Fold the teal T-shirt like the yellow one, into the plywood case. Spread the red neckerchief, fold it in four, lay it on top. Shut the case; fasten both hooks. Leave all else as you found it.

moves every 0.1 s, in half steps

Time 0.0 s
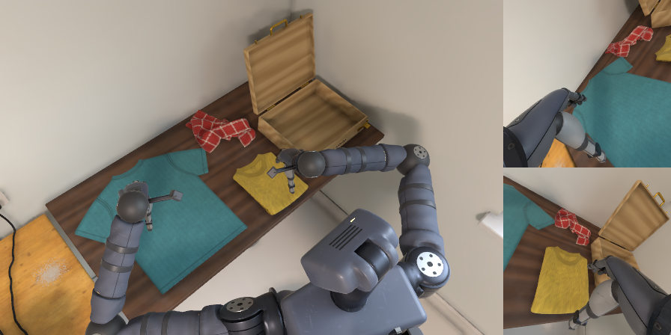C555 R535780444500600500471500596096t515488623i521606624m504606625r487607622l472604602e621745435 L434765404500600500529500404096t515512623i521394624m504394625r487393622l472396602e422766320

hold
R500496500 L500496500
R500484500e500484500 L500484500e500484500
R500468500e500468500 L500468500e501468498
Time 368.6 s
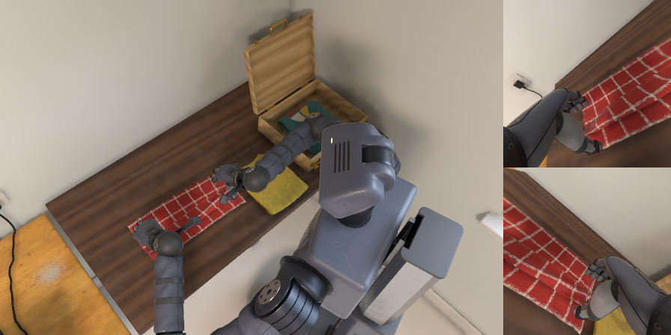C555 R487801443495600505433493574066t515507625i521588625m504587626r488588622l472590609e561765481 L437801398495600505566507426074t515498625i521409625m504409625r488409622l473411609e464771297

R484500491488502489500 L505500528488502489500
R487500494491502492500 L505500521491500492500
R492500497 L504500512495500497500
R498502499498500499500 L501502506498500499500
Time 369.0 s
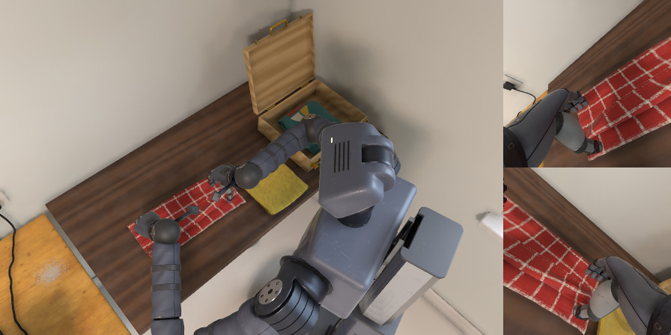C555 R484801441500600500434500575066t515507625i521588625m504587626r488588622l472590609e557766480 L438801402500600500566500425074t515498625i521409625m504409625r488409622l473411609e462772305

R501506498 L502506501
R500510500 L500508500
R500510500 L500510500
R500508500 L500510500
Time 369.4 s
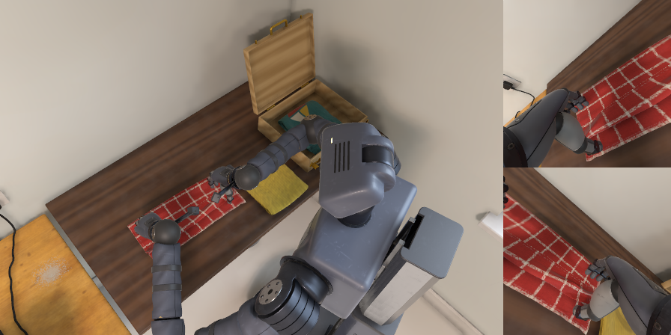C555 R484803441500600500434500575066t515507625i521588625m504587626r488588622l472590609e558766479 L438803402500600500566500425074t515498625i521409625m504409625r488409622l473411609e462772305

R500506500
Re496494502
hold
hold
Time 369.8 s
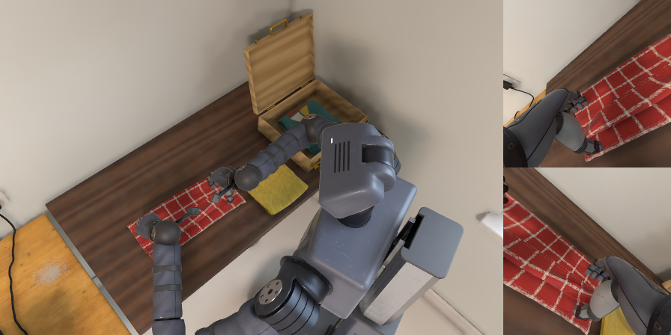C555 R484804441500600500434500575066t515507625i521588625m504587626r488588622l472590609e558766480 L438804402500600500566500425074t515498625i521409625m504409625r488409622l473411609e462773305

R500504500 L500504500
R500510500 L499510502
R500514503 L499516502
R500514503502500501500 L499516502502500501500
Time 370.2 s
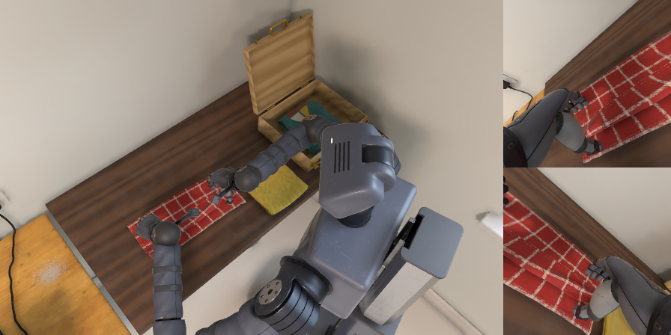C555 R484806442500600500434500575066t515507625i521588625m504587626r488588622l472590609e558766480 L438806402500600500566500425074t515498625i521409625m504409625r488409622l473411609e463773305

R499514502 L500514500
R498512499 L500512500
R500506500
hold
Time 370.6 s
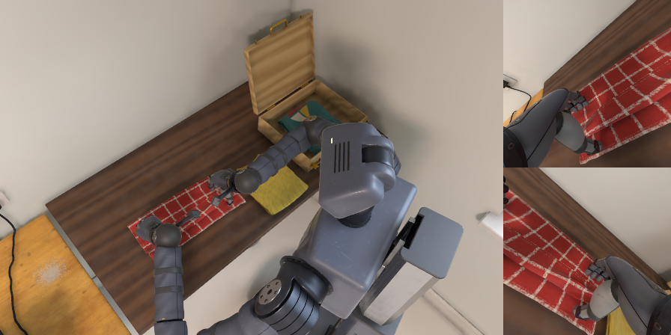C555 R484808442500600500434499575066t515507625i521588625m504587626r488588622l472590609e559767479 L437808402500600500566500425074t515498625i521409625m504409625r488409622l473411609e464774305

hold
hold
R500502500 L500502500
R500504500
R500506500 L500504500
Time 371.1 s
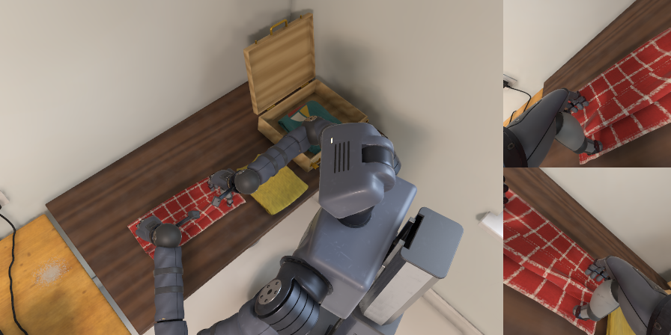C555 R484809442499600500434499575066t515507625i521588625m504587626r488588622l472590609e559767479 L437809402500600500566501425074t515498625i521409625m504409625r488409622l473411609e464774305

R500506500 L500506500
R500506500 L500506500
R500506500 L500506500
R501506498
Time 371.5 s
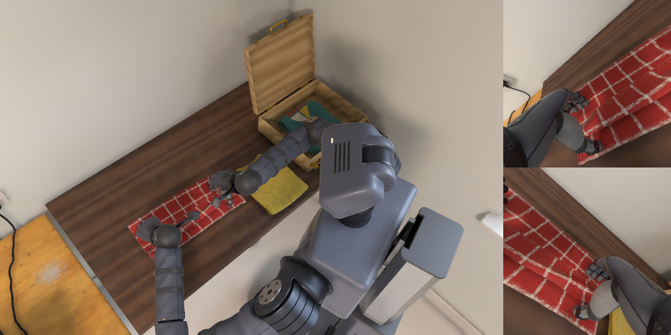C555 R484810442499600501434499575066t515506625i521588625m504587625r488588622l472590609e559768479 L437810402500600501566501425074t515498625i521409625m504409625r488409622l473411609e464774305

Rm500501500 L500504500
R500506500
Rt500499500 Lt500499500
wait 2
Rt501490500i500508500m500510500r500509500l500507497 L499504502t501509500i500491500m501490500r500490500l500493497
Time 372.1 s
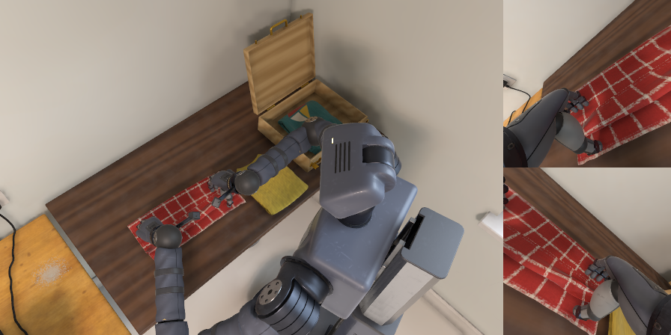C555 R484810442499600500434499575066t515506625i521588625m504587625r488588622l472590609e559768479 L437810403499600501566501425075t515498625i521409625m504409625r488408622l473411609e464775305

R498506503t501479498i500515500m500521499r500515500l500512495 L498506503t501512499i500493501m501487500r500489500l499488495
R497504505t501476496m500525499l500512495 L497506505t501512498i500493500m501486500
R497504505t501480494m501522498r500509500l500508496 L497506505t501509498i500497500m500491500l499493497
R495504507t500495498i500504499m501513498r500505500 L495506507l499497499
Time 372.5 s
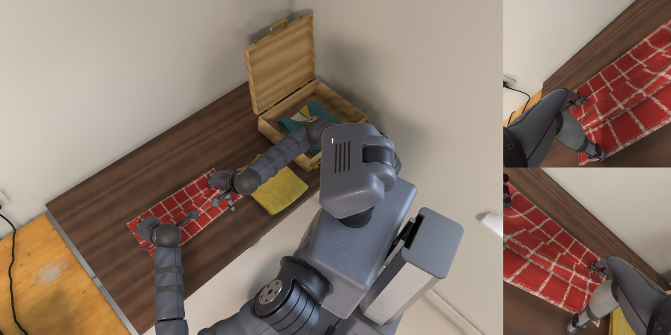C555 R484810442499600501434499575096t516481620i521603625m504614624r487604622l472603603e559768479 L437810404499600501566501425096t516511623i521399626m505395625r487398622l472400604e464775306

R495504507t499504501m500506498 L494506505t500501500
R495504504t499508503m500495501 L495506504t499495501m499498500r500502500l500501501
R495504504i500502499m499490502 Lt499483504i500507502m499504501r500504500l500502501
R494504505m500490502 Lt500469504i499514503m500509501
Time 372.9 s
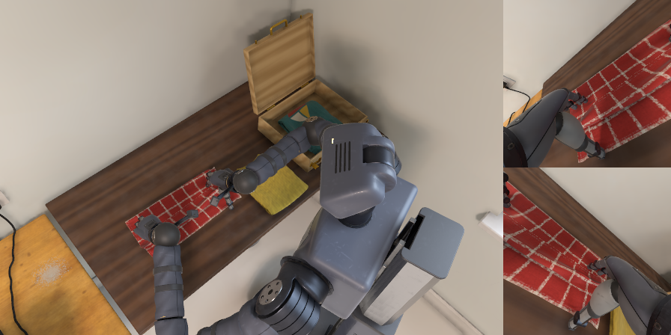C555 R483810443499600501434499575096t515488623i521604625m504611624r487606622l472604603e559768479 L436810404499600501566501425093t515506625i521401626m504395625r488401622l472401605e464775306

R495506507 L500508500t501462502i499518502m500512501
R497508505m500494501 Lt501473501i500512501m500507500
R497508505i501505498m500494501 Lt501488499i500504499r500502500l500501501
R495508507m500494502 L497512500t501502499i500497499r500504500l500503501
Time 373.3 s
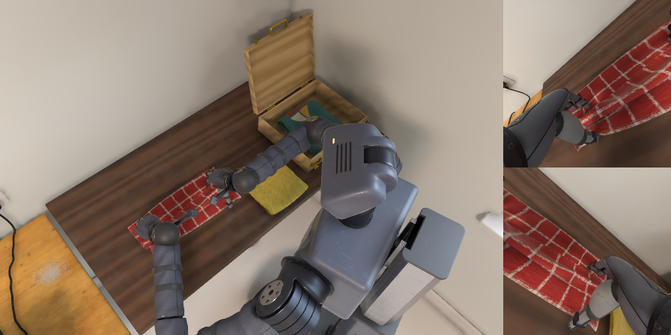C555 R482810444498600501434498575096t515488623i521603625m504607624r487606622l472604602e559767479 L436809404500600500566500425058t515483627i521415628m504404626r488403622l472403606e464774307

R495508507i501506498 L497510500t501507499i500495499m500499500
R497508505i500506498m500496502 L499508502t500508499i500496499r500505500l500503501
R499510502i500503499 L500506500t500509499m500501500r500504500l500501500
Ri500499500m499499501 Lt500509499r500504500
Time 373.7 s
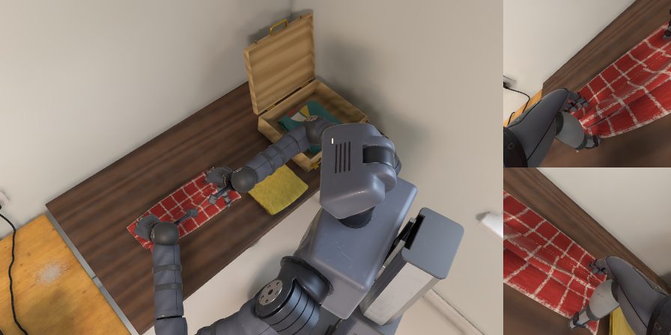C555 R481810445498600502434497575096t515488623i521607624m504603625r487606622l472604602e559767479 L436810404500600500566501425068t515490626i521410626m504404626r488408622l473411609e464775307

Rm499500501 Li500499499r500503500l499499500
Rm500501501 Lt500504499i500499499
hold
Rm500502500 Lr500502500l499500500
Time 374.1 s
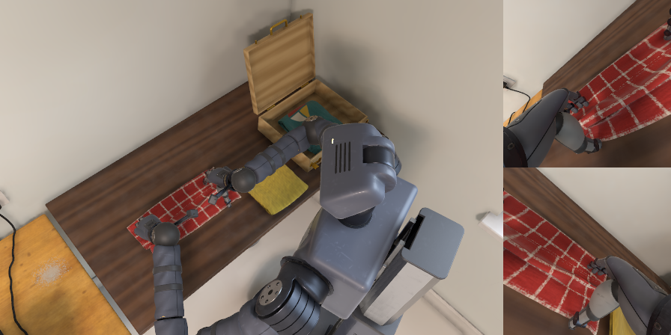C555 R481810445498600502434497575096t515488623i521606624m504603626r487606622l472604602e559767479 L436810404499600501566501425073t515495625i521410625m504404626r488411622l472409609e464775307

Lm500502500l500501500
Rm500503500 Lr500502500
hold
Rm500502501 Li500501500m500502500
Rm500502501 Ll500501500
hold
Lm500502500r500501500
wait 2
Rt501500500
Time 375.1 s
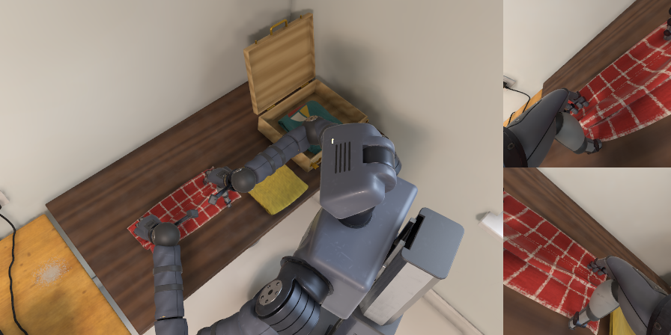C555 R481810445498600502434497575096t515488623i521606624m504607625r487606622l472604602e559767479 L436810404499600501566501425072t515495624i521410625m504405625r488413622l472412609e464775307

hold
Rm501500501
Rt500500499
Rm501499500
Rt499500500
hold
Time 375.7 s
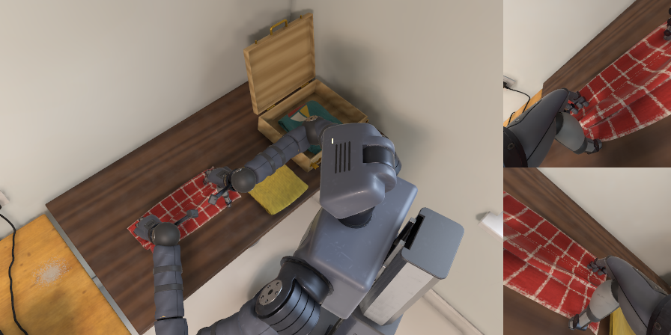C555 R481810445498600502434497575096t515488622i521606624m504607625r487606622l472604602e559767479 L436810404499600501566501425073t515495624i521410625m504405625r488413622l472412609e464775307

Rt500500501m500499501
hold
hold
hold
Rm500498501
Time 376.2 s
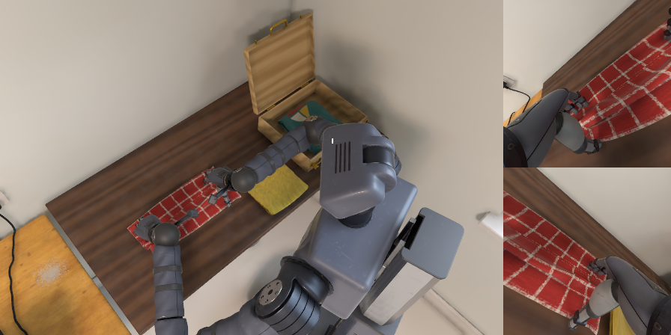C555 R481810445498600502434498575096t515488623i521606624m504607625r487606622l472604602e559767479 L436810404499600501566501425072t515495624i521410625m504405625r488413622l472412609e464775307

R500500500 L499494502
R500484500t501500500 L499478502
R500468500m500498501 L499462502m500501500
R500460500m500501500 L500458500t500509500i500492500m500496500r500488500l500490497
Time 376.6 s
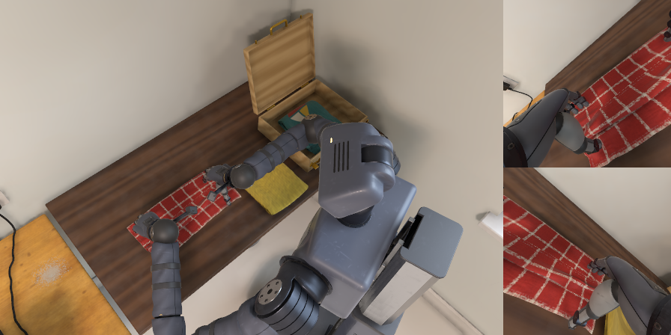C555 R481806445499600501434499575096t515488623i521606624m504605626r487606622l472604602e559766480 L436804404500600500566501425072t515495624i521410625m504406625r488413622l472411609e463774307

R502462501500498500500 L500462500500502500500t500512500i500488500m500492500r500485500l500487495
R502468501500496500500m500501499 L500468497500506500500
R502472504500490497500 L495472497500510500500
R505472503498484499500t499500500 L493474493500516500500
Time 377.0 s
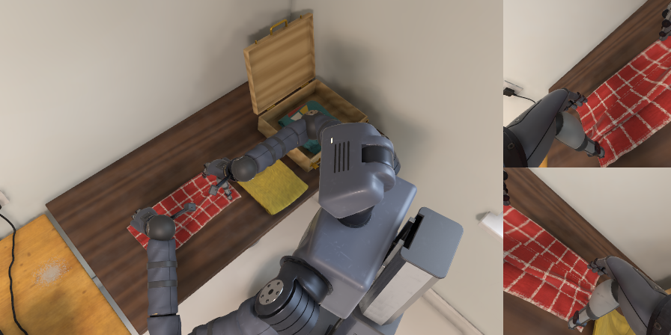C555 R481798446500600500430500571096t516488623i521606624m504606625r487606622l472604602e558763482 L435798404500600500562500421094t515507624i521398625m504399625r488399622l473401605e460771307

R507474505500480500500 L491474489500522500500
R510478507500474500500e524472524 L489476488500526500500
R511482508498468499500 L486480485500530500500
R513484509498466499500 L484484484500534500500
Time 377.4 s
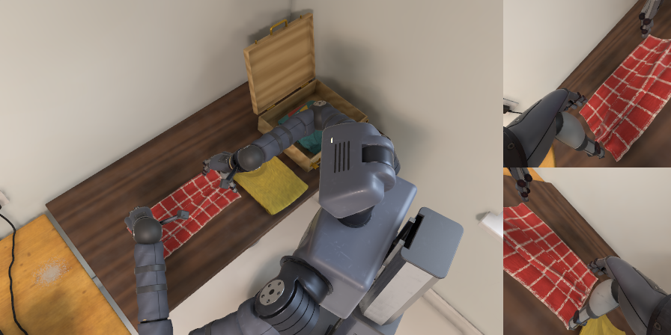C555 R484794447501600500416501554096t515488623i521606624m504606625r487606622l472604602e563758487 L433793401500600500544500410094t515507624i521398625m504399625r488399622l473400605e458766303

R513488509498466499500 L483488483500536500500
R514492507497464500500 L484492481498536499500
R513494506497466500500 L485494483498534499500
R511496508498470499500 L486498485500530500500
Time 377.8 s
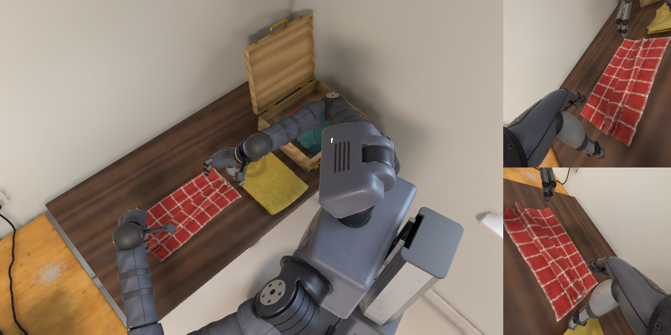C555 R487792449501600499405501531096t515488623i521606624m504606625r487606622l472604602e573753491 L429791397500600500518500402094t515507624i521398625m504399625r488399622l473400605e456761300

R507498507498478499500 L490500490500522500500
R503500502500490500500 L495500497500510500500
R500500500
hold
L501500498
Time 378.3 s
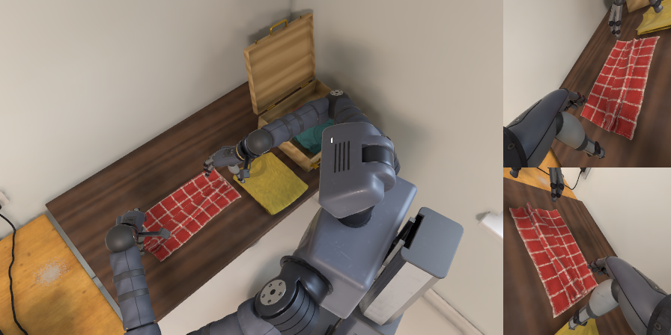C555 R487792449501600499403502524096t515488623i521606624m504606625r487606622l472604602e575751492 L428791396500600500511500401094t515507624i521398625m504399625r488399622l473400605e455760300

R497500500t500508501i500487501m500491500r500493500l500494503 L502500501t500492500i500508500m500509500r500507500l500507503
R493502503500504500500t500511501i500483501m500488500r500489500l500491505 L501502508500496500500t500488500i500512500m500512500r500511500l500511504
R488502504500506500500t500512501i500485501m500488500r500489500 L502504514500492500500t500489500i500511500m500512500r500511500l500511504
R487502505500506500500t500512500i500487500m500488500r500489500l501494503 L502504514500490500500t500490499i500510499m500512500r500511500l500513501
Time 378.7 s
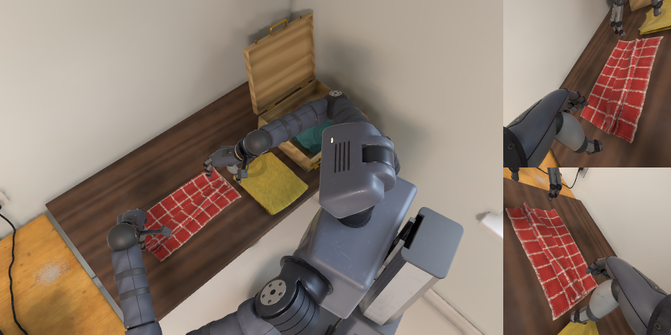C555 R486792450502600499403502526079t515499624i521590625m504595625r487596622l472596607e574752492 L429791398500600500514500401072t515497625i521410626m504410625r488409622l473413610e455761301

R487502505500506500500t500512500i500487500m500488500r500489500l501492503 L504504512500492500500t500489500i500511500m500512500r500511500
R488504504502504501500t500512500i500488500m500488500r500489500l500490502 L504504512500492500500t500488500i500511500m500512500r500511500
R488504504502504501500t500511500i500488500m500488500r500489500l500488501 L504504512500492500500t500488500i500512500m500512500r500512500l499507499
R489504505500506500500t500511500i500488500m500488500r500488500l500491500 L504504512502492501500t500490500i500512500m500512500r500512500l499511500
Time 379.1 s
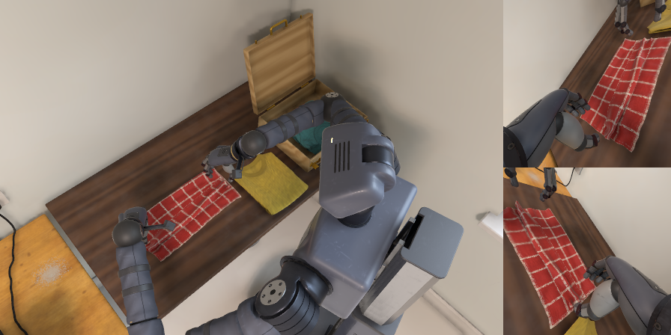C555 R483793451501600499404501530050t515513625i521575625m504580625r488582622l473584611e572753491 L429792400500600500521500402045t515484625i521423626m504424625r488422622l473423609e455762303

R489504505500506500500t500510500i500488500m500488500r500488500 L504506512502494501500t500491500i500512500m500512500r500512500l500511500
R488504504500506503500t500509500i500489500m500488500r500487500l500493499 L504506512500494500500t500490500i500512500m500512500r500513500l500507500
R489506502t500510500i500495500m500488500r500487500l500491499 L504506512500492500500t500490500i500506500m500505500r500506500l500506500
R491506503500504500500t500510500i500496500m500495500r500494500l500490500 L504506512500492500500t500496500i500506500m500504500r500505499l500504500
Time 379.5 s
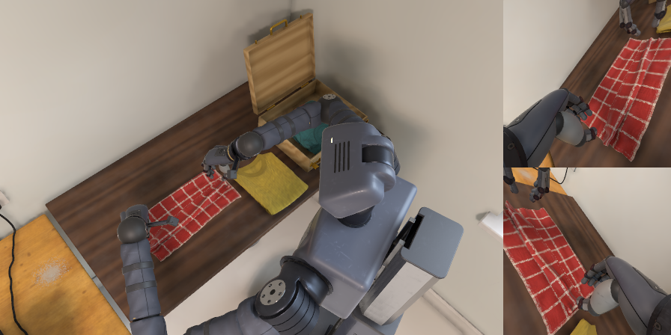C555 R480794452500600499406500533024t515524625i521562625m504565625r487567622l473574609e570754490 L430794403500600500526500403019t515472625i521437626m504438625r488437622l472434609e456763305

R491506503500506500500t500507500i500499500m500498500r500494499l500489500 L505506511500494500500t500496500
R488504504500506500500t501508498i499494499m500497499 L505506511500494500500t500497499i500503499r500502500
R489506502500504500500t500502500i499500500m500497500l500498500e488498499 L504506512500494500500t501486496i500507497m500504498
R491506503500504500500t501508498i500496499m500498499r500499500l500499500 L504508512500494500500t500497499i500502499m500501499
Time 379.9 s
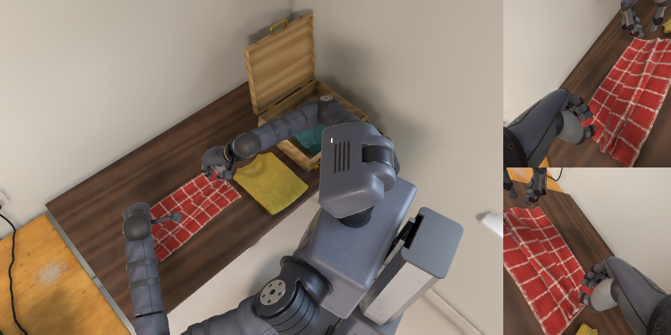C555 R478795452500600499407501537011t515533624i521558625m504561625r487561621l473564609e567754490 L431795406500600500531500405010t515466624i521442624m504440625r488439622l472437609e456765307

R492506504500506500500t502518494i500492497m500496498l500499500 L504508512500492500500t501492498i500504499m500503499
R493506503t500499500i500502500m499500500 L505506511500494500500t501489496i500505498m500503499
R492508501502504501500t499494502m500501501 L505506511500494500500t501487495i500506498
R492508501502504501500 L505508511500494500500t499508503i500494502m500497501
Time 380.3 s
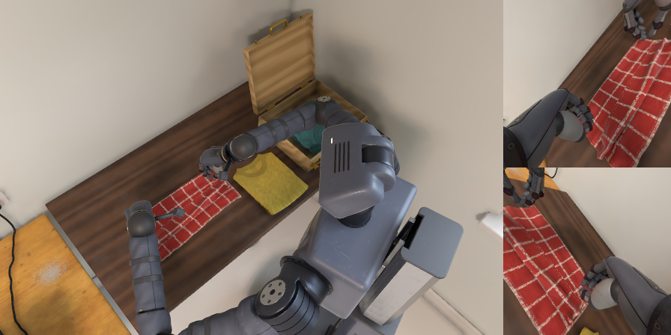C555 R476797453500600500409500540007t516537623i521558625m504559625r487561621l473563609e566755489 L432797408500600500536500407000t516456620i521446623m504444623r488439622l472437609e457766310

R492508501500504500500 L505508511500494500500
R493508503500506500500 L503508509500494500500i500495502
R493508503500506500500 L505510511500494500500
R492508501500504500500 L505510511
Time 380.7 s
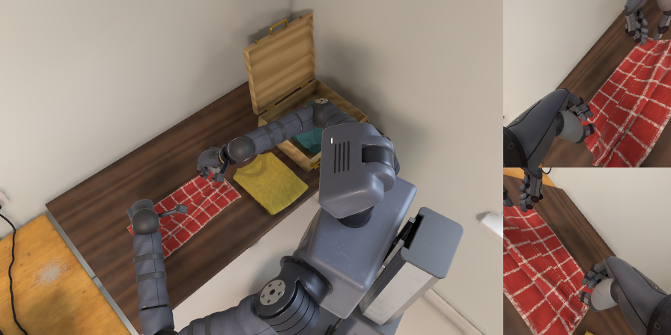C555 R474799454500600500410500544012t515534624i521560625m504560625r487561621l473563609e564757488 L432799411500600500540500408011t515466624i521440626m504440625r488439622l472437609e457768312

R492510501500504500500 L505510511499496502500
R493510503500504500500 L505510511500494500500
R493512503500504500500 L505512511500494500500
R494512501500504500500 L503512509500496500500
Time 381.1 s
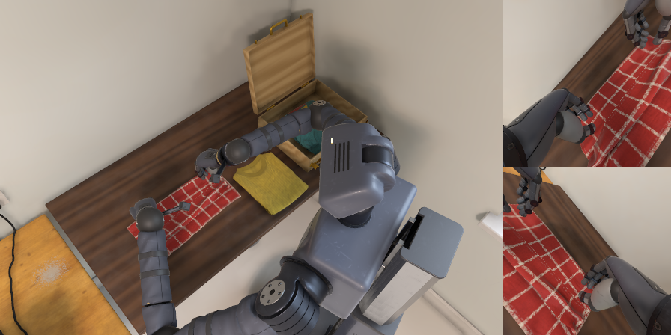C555 R472801454500600499412500547012t515534624i521560625m504560625r487561621l473563609e563758487 L434801413500600500543500410012t515466625i521440626m504440625r488439622l472437609e458770314

R496508499 L503508507500496500500
hold
L502500501
hold
hold
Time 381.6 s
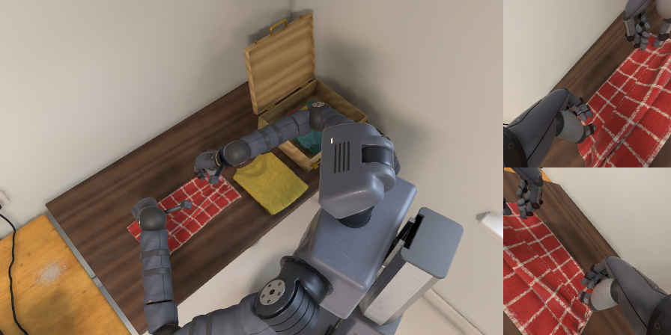C555 R472802454500600499412500547012t515534624i521560625m504560625r487561621l473563609e562758486 L434802414500600500545500411012t515466625i521440626m504440625r488439622l472437609e459770315

R500506500 L500506500
R500512500 L500510500
R502516501 L502514501
R502518501 L502516501
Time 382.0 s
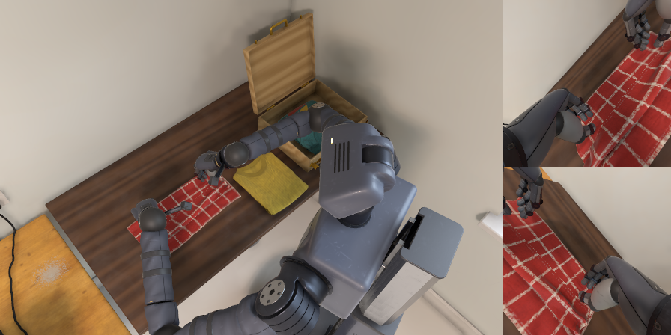C555 R472804454500600500412500547012t515534624i521560625m504560625r487561621l473563609e563759486 L434804414500600500545500411012t515466625i521440626m504440625r488439622l472437609e459771315

R500518500 L500516500
R500514500 L500516500
R500512500 L500514500
R500510500 L500510500
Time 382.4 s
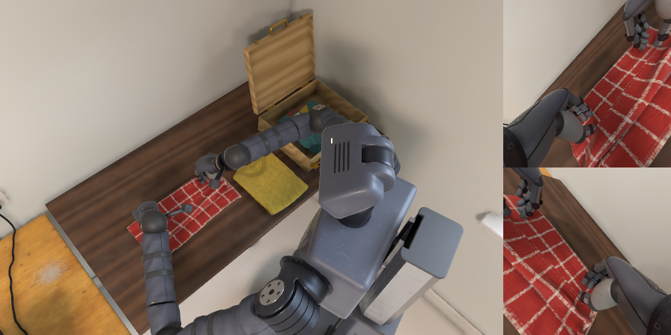C555 R472808454500600500412500547012t515534624i521560625m504560625r487561621l473563609e563761485 L434808414500600500545500411012t515466625i521440626m504440625r488439622l472437609e460772315

R502506497
R505502496 L502502497
R508498491 L506500492
R512498486 L510498490
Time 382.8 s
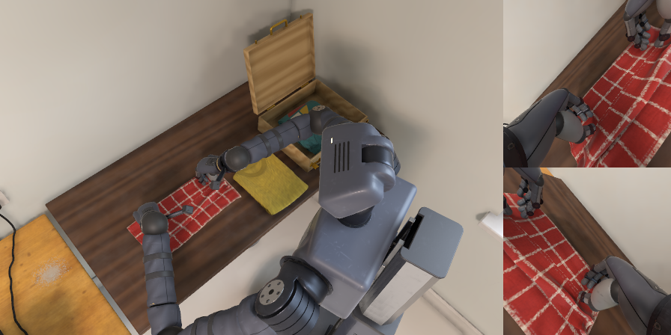C555 R473809453500600499412500547012t515534624i521560625m504560625r487561621l473563609e564761485 L435808414500600500545500411012t515466625i521440626m504440625r488439622l472437609e461772314

R514500483 L513500485
R517500483 L514500483
R518500481 L514500483
R516500480e502498501 L516500484
